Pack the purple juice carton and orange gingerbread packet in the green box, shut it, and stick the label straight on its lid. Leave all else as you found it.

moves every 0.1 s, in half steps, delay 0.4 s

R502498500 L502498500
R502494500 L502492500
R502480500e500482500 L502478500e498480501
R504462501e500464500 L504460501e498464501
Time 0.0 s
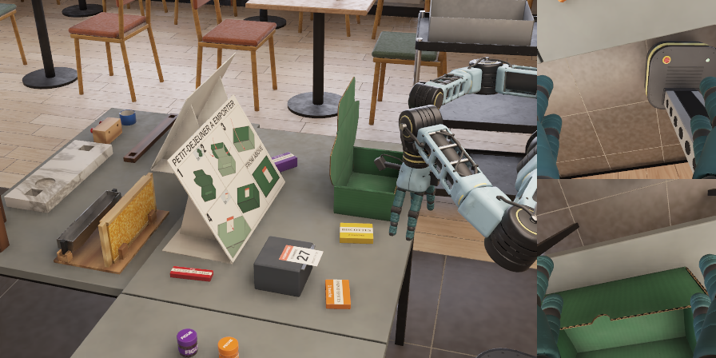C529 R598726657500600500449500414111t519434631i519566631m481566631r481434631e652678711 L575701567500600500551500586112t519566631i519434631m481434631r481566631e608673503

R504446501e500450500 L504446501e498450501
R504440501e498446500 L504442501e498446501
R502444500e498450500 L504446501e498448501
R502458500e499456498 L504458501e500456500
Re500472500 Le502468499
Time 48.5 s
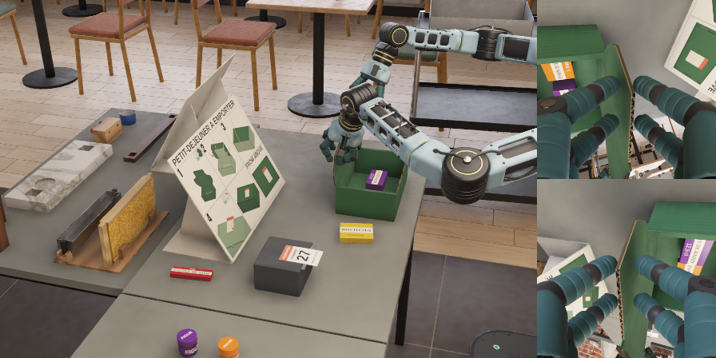C529 R566702719458586471587529459012t519485631i519514631m481514631r481484631e664668749 L542702644483586548406471519010t519513631i519487631m481486631r481515631e599673561

R526500488485542484500t500499500i500496500m500499500r500504500e507492506 L528500496501458478500i500500499m500500499r500495500
R526500486483544484500i500499500r500502501 L528502496504456476500t500498499i500502499m500502499r500499500
R525502483481546483500t500505498i500495497m500493497r500504498 L527502498506456475500t500494498i500507498m500507497r500496498
R521502482477544484500t500510496i500491495m500488494r500507496 L529502501510456476500t500490496i500511495m500513494r500491495
R521504480474544488500t500513495i500488494m500485493r500510495 L528502503512456474500t500489495i500513494m500516493r500489494
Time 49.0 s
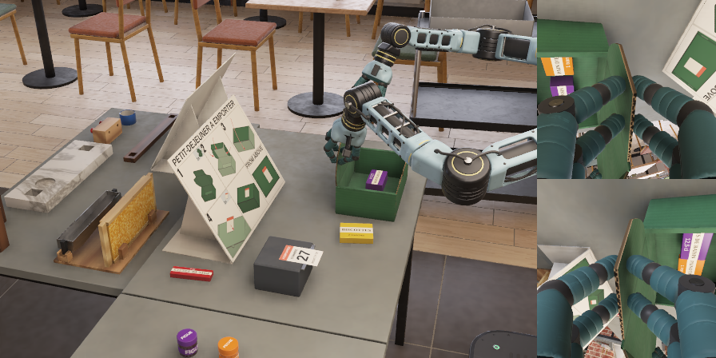C529 R568702719458587472583524449001t519490631i519507631m481508632r481490631e665668749 L544702644482587547403476508002t519509632i519492631m481492632r481509631e600673560

R519504480472544489500 L528502505516456475500i500511495
R519504480471544491500 L526502504516456475500
R517504480471542493500 L525504506520456478500
R515504479468540496500 L523504508524458479500r500491496
R513504479467540500500 L522504510528460480500
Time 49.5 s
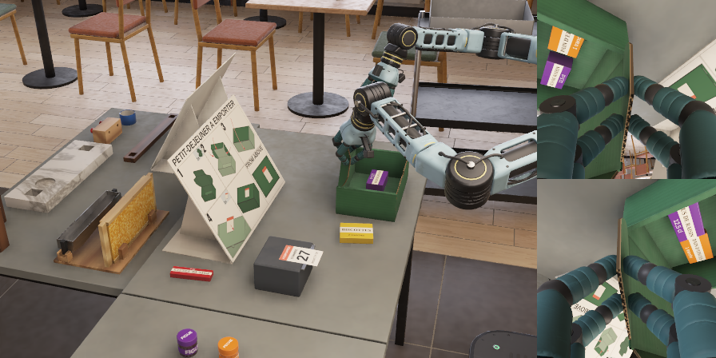C529 R573702715459587474562505422000t519490631i519504630m481507631r481492630e668668751 L549703643483587545404495474000t519509631i519495630m481492631r481506630e601675557

R511504478467540502500 L522504510529460482500
R511506478468540505500 L522504511529460484500
R510506476471542507500e531508509 L522504511528458488500
R508506475475542508500e527504509 L521504513527456492500t500492497i500513493r500492496
R509506473479544511500 L521504513524456495500
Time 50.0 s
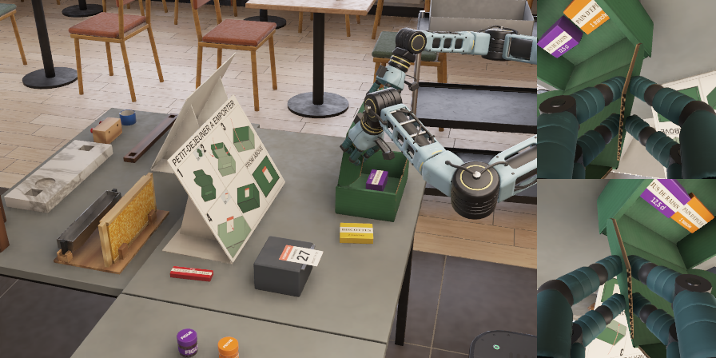C529 R576703711454583468534483407000t519491631i519505631m481507631r481493630e673670753 L555703645481583553418516445000t519508631i519494631m481491632r481506630e604679553

R510508474482544514500 L523506514524456502500
R512512474485540519500 L524510512523460508500
R522520477493526529500t500508497i500486493m500484492 L532518506524472520500
R531530481503514540500 L536528496521486532500m500517491r500493497
R539538485511502546500 L540536489519498542500
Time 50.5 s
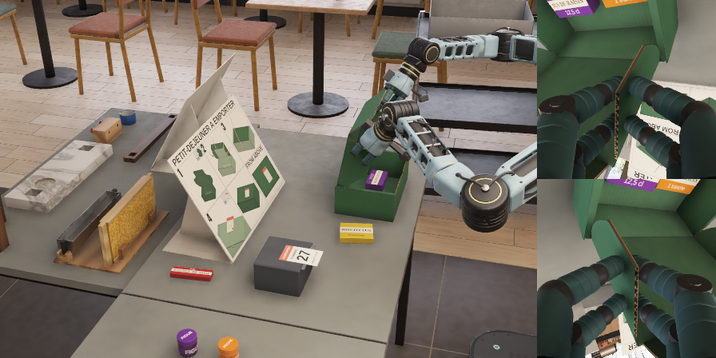C529 R577704706440574470504465406000t519491630i519506631m481508632r481493630e680672755 L559705648469574560441535427000t519508630i519493631m481491632r481505630e608683548

R538542487515496547500 L538538487515504547500
R535544490518490545500r500507497 L534540486511508548500
R532546493520488544500 L530542487509510547500
R528548494523488543500 L526544488509512547500
R526548496523490541500 L523544489508510545500
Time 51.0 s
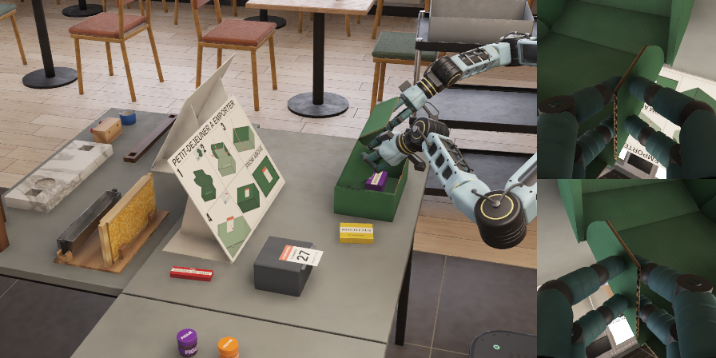C529 R582708702420557481495462408000t519491630i519506631m481508632r481494630e689676756 L565709649447557563449538423000t519508630i519493631m481491632r481505630e616690542

R520542495520492536500 L521540491507508541500
R515536496516494529500 L516532494505506532500
R511524497510496519500 L511520497504504519500
hold
hold
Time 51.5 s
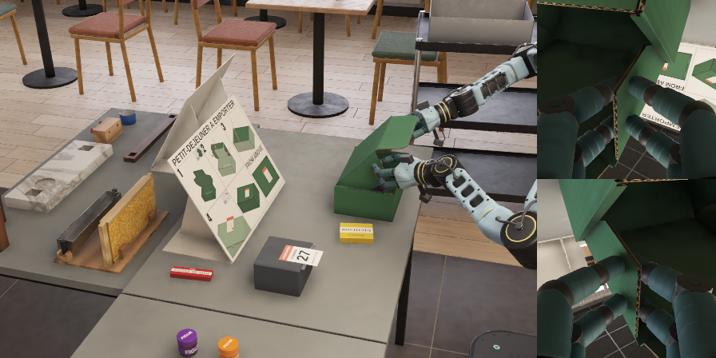C529 R588717700407531481513477403000t519491630i519507632m481508632r481493630e701684754 L571718646436531570433522429000t519508630i519493631m481491632r481506630e629698535

Rt500507498i500485492 Lt500493498i500515492r500493497
R500500500
Rt500506498i500488494m500488494r500506498 Lt500494498m500515492r500494498
Rt500502499i500496498m500496498r500502499 Lt500495499i500513494m500513494r500496499
Rt500499500i500501500m500501500r500499500 Lt500496499i500511494m500512494r500497499
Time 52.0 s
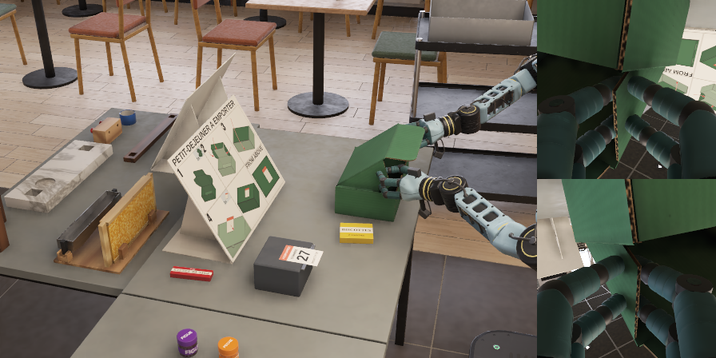C529 R590722700404520480518486403000t519491630i519507632m481507632r481493630e705691751 L573722645435521573428514432000t519508630i519493631m481492632r481506630e637703535

Rt500497500i500503500m500503500r500497500 Li500510495m500511495
Rt500495500i500505500m500505500r500495500 Li500509496m500510496r500498500
Rt500483500i500518499m500518499r500483501 Lt499497499i500508496m500509496
Rt500482500i500516499m500515499r500483501
Rt500489500i500512499m500511499r500489501 Lm500508496
Rt500499500 Li500507496r500498499
Ri500501500
R504498499
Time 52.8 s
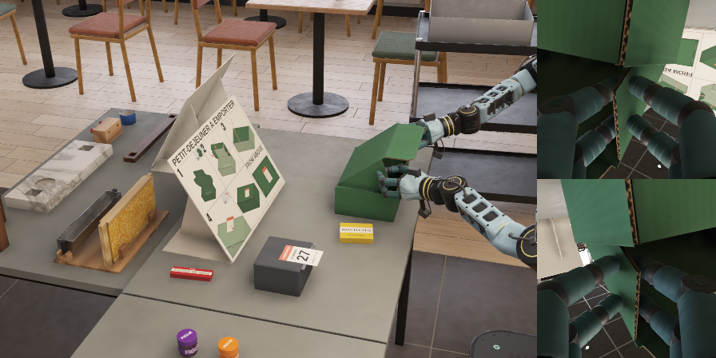C529 R590722700404520480518486403012t519485631i519513632m481514632r481487630e705691751 L573722646434521573429514431000t519508631i519492631m481492632r481508630e637703535

R522498493m500499500
R541498485 Li500507497
R555500485 Lr500499500
R558498489e528470511
R553494519
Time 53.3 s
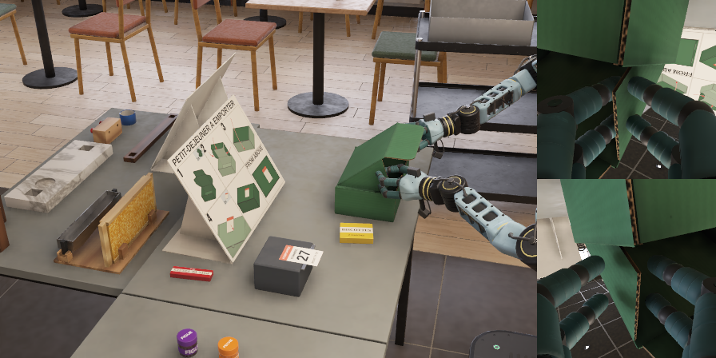C529 R590722700404520480518486403032t519476631i519524631m481525631r481476631e705691751 L573722646434521573429514431000t518508631i519492631m481491632r481507630e637703535

R543488552500500498500
R519478581501504488500
R494470593501508478500
R468464581501512469500
R452464560500512465500
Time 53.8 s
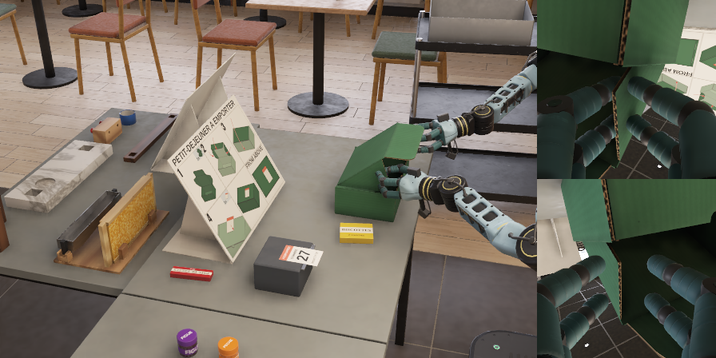C529 R599722698404520480518486403032t519476631i519524631m481524631r481476631e711685753 L573722646434521573429514431000t518508631i519492631m481491632r481508630e637703535

R445466542501512463500 L500500498
R445464530500514457500
R453458517501516447500
R464452504501516436500e403514501
R478448490500516430500
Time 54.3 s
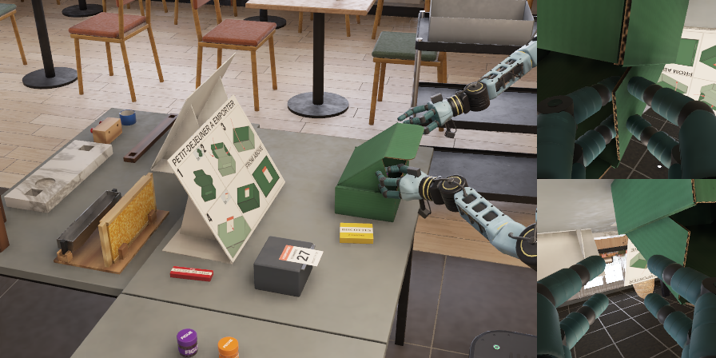C529 R598716716408536486509485402032t519476631i519524631m481524631r481476631e713670758 L573722646434521573429514431000t518508631i519492631m481491632r481508630e637703535

R487446485501518428500
R490446483503520429500
R484448482502520431500
R471452476502522431500
R451470463504518441500
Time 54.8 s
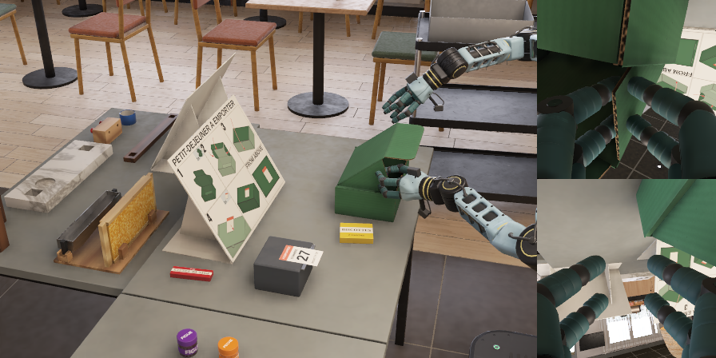C529 R589709721424565496493485401032t519476631i519524631m481524631r481476631e696672758 L573722646434521572429514431000t518508631i519492631m481491632r481508630e637703535

R424494447504514460500
R405518434503510480500
R395532431
R397538432
R406538438
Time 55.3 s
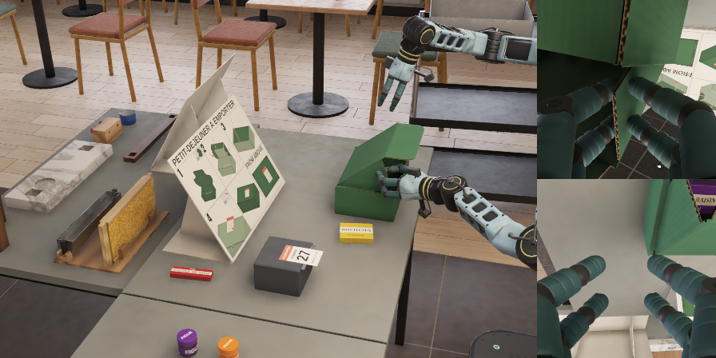C529 R584698717471596504472496404032t519476631i519524631m481524631r481476631e664670748 L572722646434521572429514431000t518508631i519492631m481491632r481507630e637703535

R423538442
R446538450
R468540455
R481542458
R490546458
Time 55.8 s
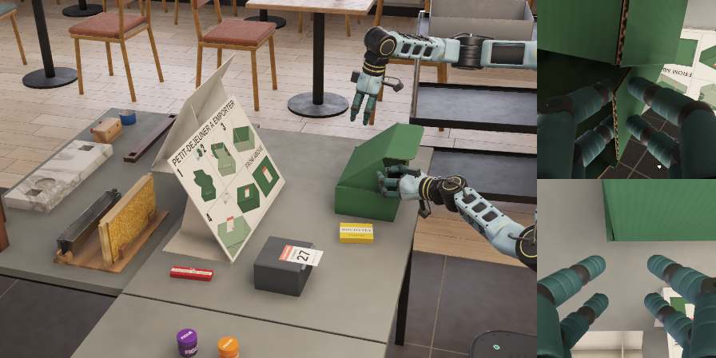C529 R562703703482598506468500405032t519476631i519524631m481524631r481476631e642667726 L572722645434521572429514431000t518508631i519492631m481491632r481507630e637703535

R494546457500502502500
R496544458
R497538462
R501532469
R509528482
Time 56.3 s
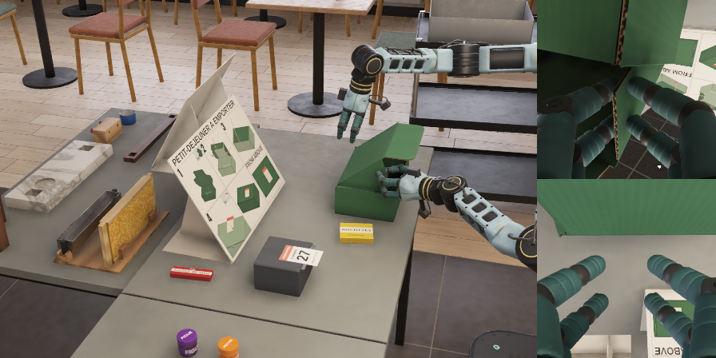C529 R554712692481598507468500405032t519476631i519524631m481524631r481476631e636668714 L572722645434521573429514431000t518508631i519492631m481491632r481507630e637703535

R511518490
R509510498
hold
R504500501
hold
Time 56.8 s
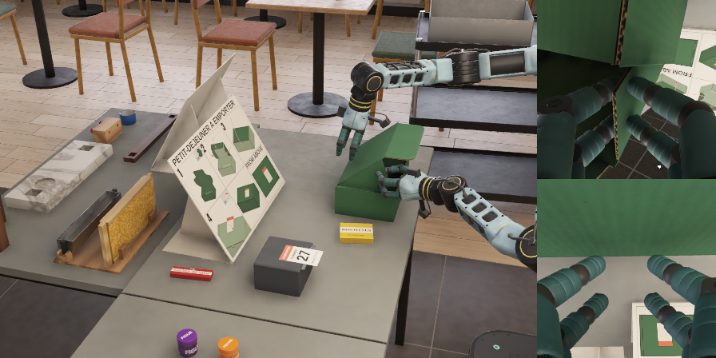C529 R553720684481598507467500405032t519476631i519524631m481524631r481476631e635672709 L572722645434521573428514431000t518508631i519492631m481491632r481507630e637703535

hold
R504500501 Lt500499500i500504499m500504498
Lt500499500i500499500m500501500r500501500
R504502501 Lt500502500i500498500m500498500r500502500
Lt500505500i500496500m500496500r500505500
Lt500512500i500490499m500489499r500511500
R504502501i500499500 Lt500518500i500486500m500485499r500514501
Lt500512500m500489499r500512501
Lt500506500i500493500m500494499r500508501
hold
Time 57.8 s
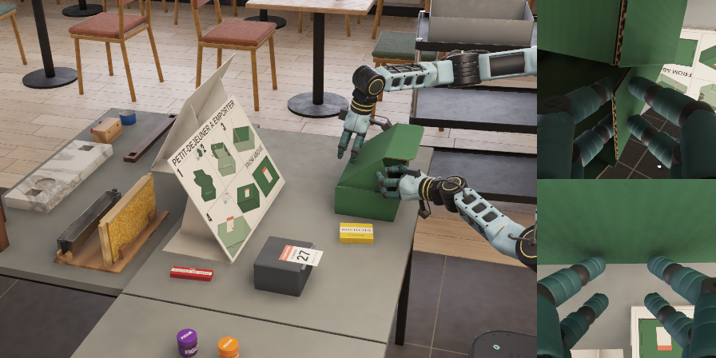C529 R554721684480598507467500406032t518476631i519524631m481524631r481476631e636673710 L572722645434521573428514432004t518510631i519489632m481488632r481509630e637703534

Lt500499500
Rt501500501
L506498499
L522498495
L540498489
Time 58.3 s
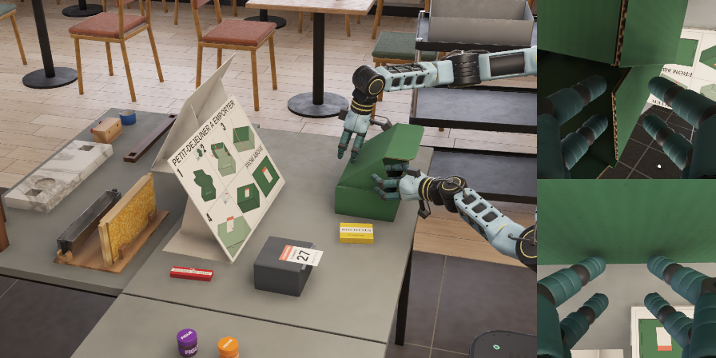C529 R554721684480598507467500406032t518476631i519524631m481524631r481476631e636673710 L572722645434520573428514432032t518524631i519476631m481476631r481523631e637703535

L551498484
Ri500501500 L553498476e531486473
L533494457e528468461
Rt500499500 L507490438e518446451
L473480425495498497500
L446470427486496488500
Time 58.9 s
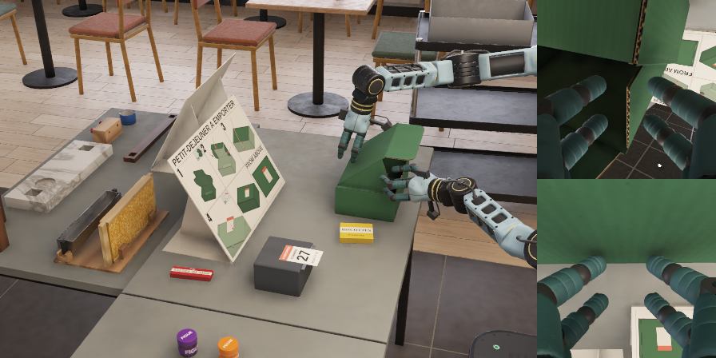C529 R554721684481598507468500405030t519477631i519523631m481524631r481476631e636673710 L578722644434521573428514432032t518524631i519476631m481476631r481523631e640703532

L421462454478494480500
Rt501499500 L405460483469490474500
L408454505462488468500
L427448513456488461500
L456442518451490455500
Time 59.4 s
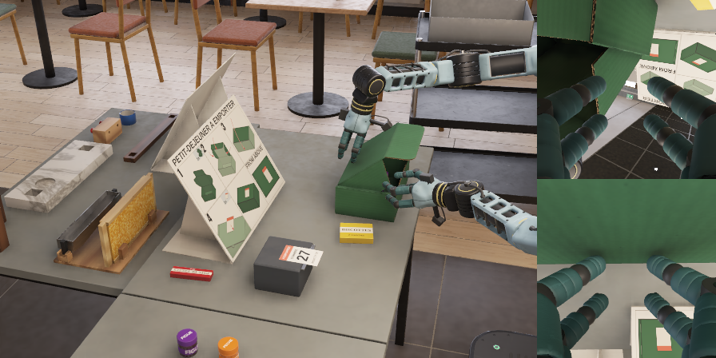C529 R554721684481598507467500405031t518476631i519524631m481524631r481476631e636673710 L576719629435527571430514430032t518524631i519476631m481475631r481523631e641689522

Rt500499500 L483440520450490453500
L499440522448490452500
L503440521449490455500
L512442528449488455500
L526446535451488457500
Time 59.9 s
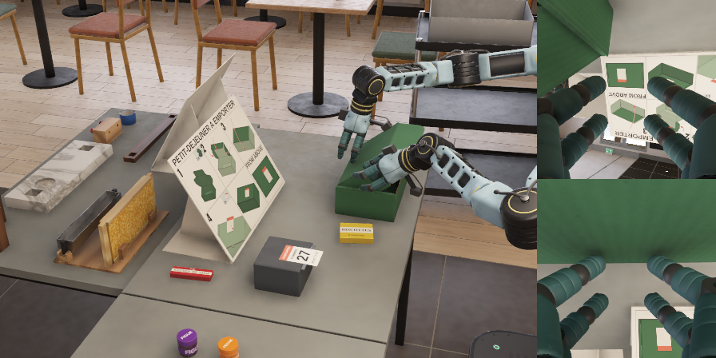C529 R554721684481598507467500405032t519476631i519524631m481524631r481476631e636673710 L558709629441562551440509421032t518524631i519476631m481475631r481523631e622679529

L554458550461490466500
L582476561476492480500m500501500e463466592
L603494568488496491500e476460564
L613504569e482454549
L613508569e485456552
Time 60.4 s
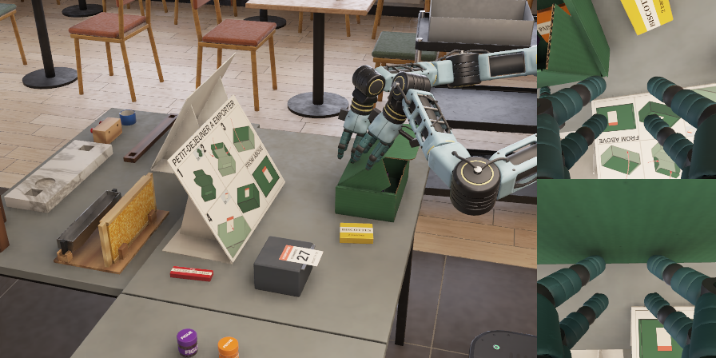C529 R554721684481598507467500405032t519476631i519524631m481524631r481476631e636673710 L561698634465592518447497415032t518524631i519476631m481475631r481523631e603675553

L610508566e489470555
Ri500499500 L595508560e492472558
Rt500499501 L578510552e496480552
L555514546e497488545
L539518542
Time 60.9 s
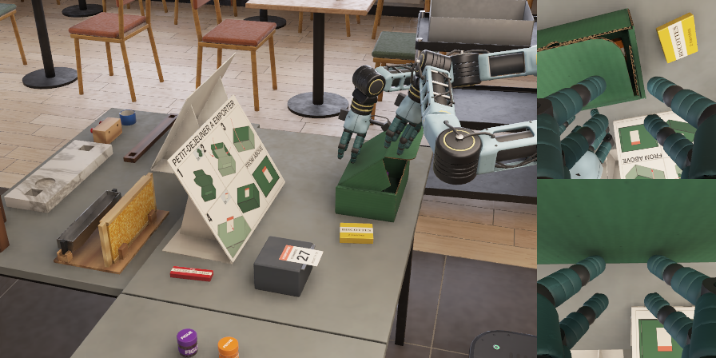C529 R554722684481598507467500406032t519476631i519524631m481524631r481476631e636673710 L583697648470595509449492415032t518524631i519476631m481476631r481523631e596666568

L527522542
L519522540
L513518530
L508510516
Ri500501500
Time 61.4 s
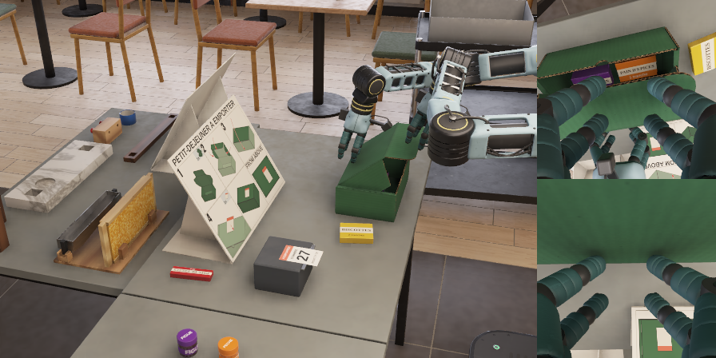C529 R554721684481598507467500405031t518476631i519524631m481524631r481476631e636673710 L597700659471595509449493414032t518524631i519476631m481476631r481523631e595661580

hold
hold
L504514501t500493500i500508500m500507500r500493500
R504502499 L503532503t500499499i500503499m500502499r500497499
L499544504t500497500i500506499m500505499r500494499
Rt501499500 L493546504t500497499i500506498m500505498r500494498
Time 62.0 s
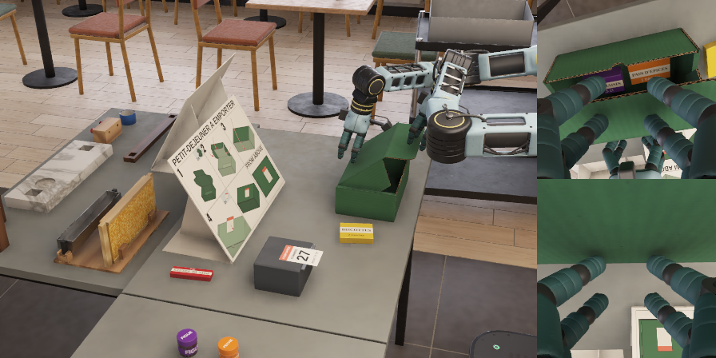C529 R554721684481598507467500405031t518476631i519524631m481524631r481476631e636673710 L598703664471595510449493414032t518524631i519476631m481476631r481523631e596663585

L485544504i500505499m500505500r500495499
L480540505
L475538508i500502500m500502500r500498500
L473538510t500499500i500502500m500502500r500498500
R506502499 L477538511t500499500
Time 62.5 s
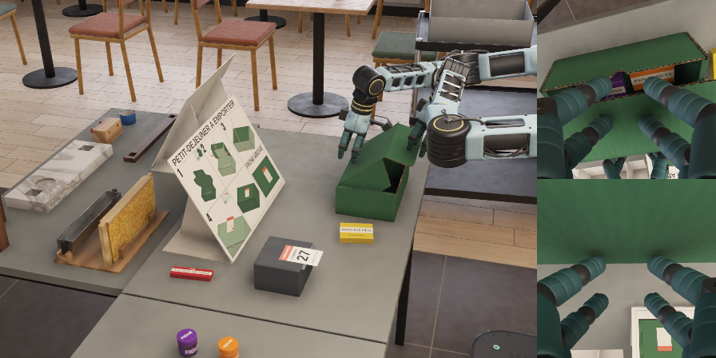C529 R554721684481598507467500405032t518476631i519524631m481524631r481476631e636673710 L598708664471595510449493414024t518521631i519481631m481480630r481519630e596666585

R508506500 L482542508t500499500
R509508498 L495544503t500499501i500501500m500501500
R511510498 L504544499t500499500r500499501
R511510497 L511544497t500498500i500501500m500501500
R511510497 L514540495i500502500m500502500r500499501
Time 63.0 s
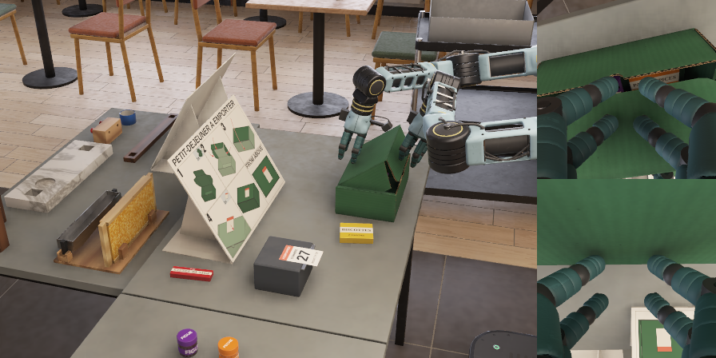C529 R555722684480598507467500405032t519476631i519524631m481524631r481476631e636673710 L593718666471595510449493414015t518517630i519486630m481485630r481514629e597669585

R509508498i500499500 L511528497t500498500
Lr500499500
Lt500498500i500502500m500502500r500499500
Lr500499500
Lr500499500
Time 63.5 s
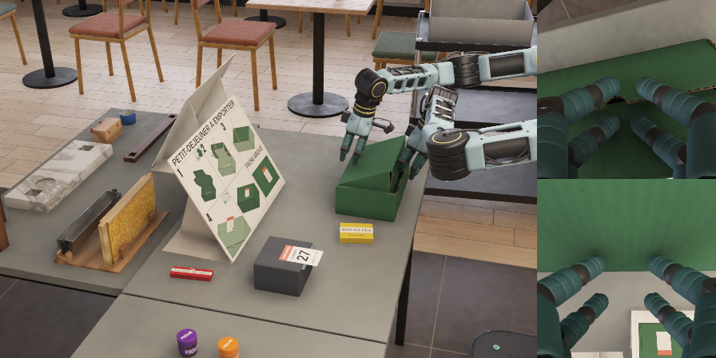C529 R556723683480598507468500405032t519476631i519524631m481524631r481476631e637674711 L593728666471595510449493414012t518515630i519487630m481487630r481512629e597674585

L504498501t500499500i500501500m500501500
L520492495500498500500t500501500i500499500m500499500r500501500
L534484486t500504501i500494501m500495501r500505501
L530476468502496500500t500506501i500491501m500492501r500508502
R506500501 L514472452505494497500e495486452
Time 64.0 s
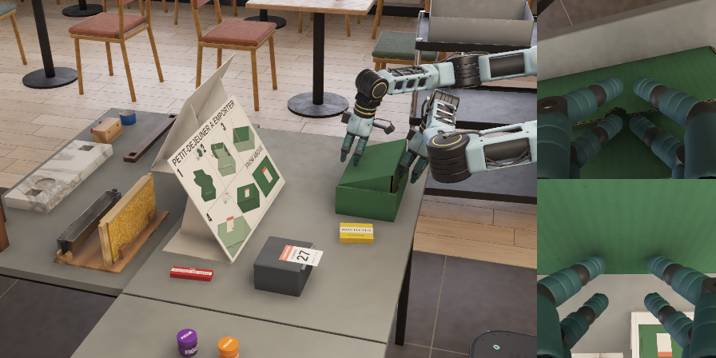C529 R556724683480598507467500405032t519476631i519524631m481524631r481476631e637675711 L594730665471595510449493414007t518513630i519490630m481489630r481510629e598675585

R510484509 L486466429505488495500r500505501
R517464514t500499500 L464462411506484493500
R542450506 L449458397508480492500t500501500
R566448489 L442456389509478490500
R577458480t500501500 L437458388513474491500
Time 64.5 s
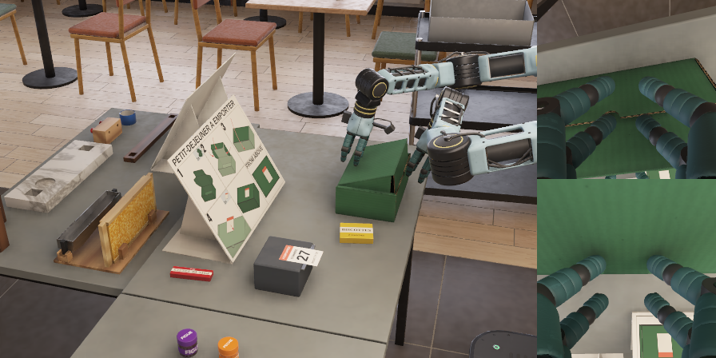C529 R557723683481598507467500405031t519476631i519524631m481524631r481476631e637675711 L598726659471595511451495413019t518518631i519482631m481483631r481517631e597674580

R571468478 L430462388516468492500
R556488481 L423470393523460491500
R545504486 L416476397529450491500
R533520490 L411480402533444490500
R529526493500500498500 L411482402535442490500
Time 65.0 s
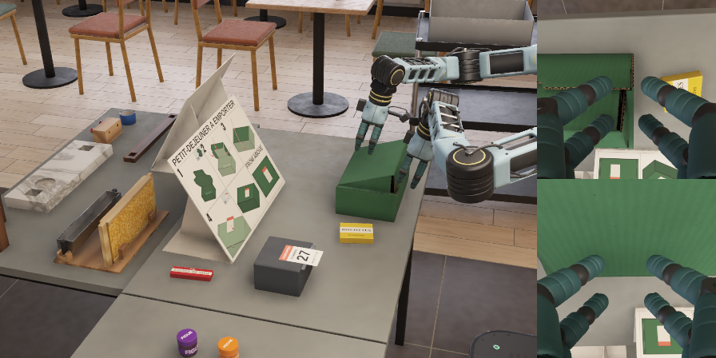C529 R567714683479598507467500405031t519476631i519524631m481524631r481476631e640675720 L586717637475596515466506406022t518519631i519481631m481481631r481519631e600670555

R522530493 L411484402537440492500
R517532496 L415490399538436497500
R513532497 L422500397542432504500
R513532497 L429510394544428513500
R511528498t500499500i500501500 L437518394544426521500
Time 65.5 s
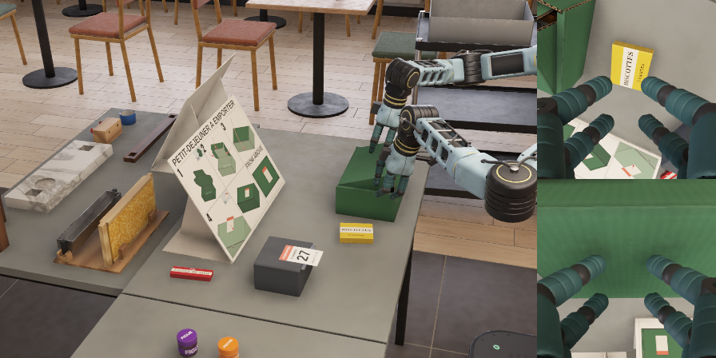C529 R576716680480598507467500405031t519476631i519524631m481524631r481476631e644678724 L567712615475593528505530405022t518519631i519481631m481481631r481519631e614667533

R508526500 L443524396543424525500
R506524501 L446528399543424527500
R506524501 L447534403543426527500
R504518501 L455552423536440523500
R504514501 L466570446527456517500
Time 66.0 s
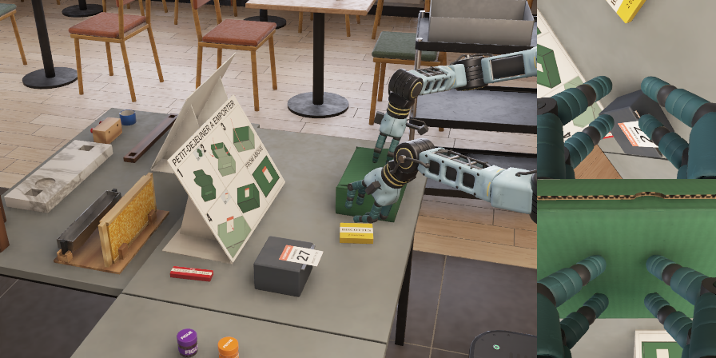C529 R578723679480598507468500405031t519476631i519523631m481524631r481476631e645681725 L549713592451579537547559434022t518519631i519481631m481481631r481519631e629662519

L479576474514476510500
Ri500501501 L489566493
L497542503
L501520504
Rt499500501 L503506505500500500500
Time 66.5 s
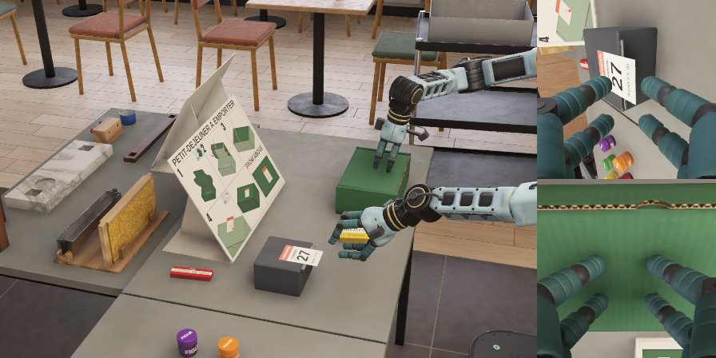C529 R578727679481598507467500405032t519476631i519524631m481524631r481476631e646683725 L538724573425560527556580479022t518519631i519481631m481481631r481519631e636661516

hold
Rt500501500
hold
hold
L501498502
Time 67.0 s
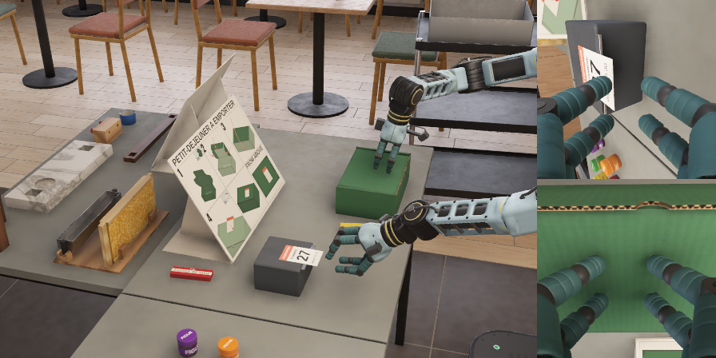C529 R578727679481598507467500405032t518476631i519524631m481524631r481476631e646683725 L536731573424559526556581481022t518519631i519481631m481481631r481519631e634664517

Rt500499500 L499496504
hold
L501498502
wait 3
R501474502t500505500i500495500m500495500r500505500 L490502506t500498500i500502500m500502500r500497500
R499450504502492500500 L477506509500498500500t500497499i500505499m500505499r500495499
R489442512503460495500t500505500i500494500m500495500r500505500 L470506511t500499500i500501500m500502500r500498500
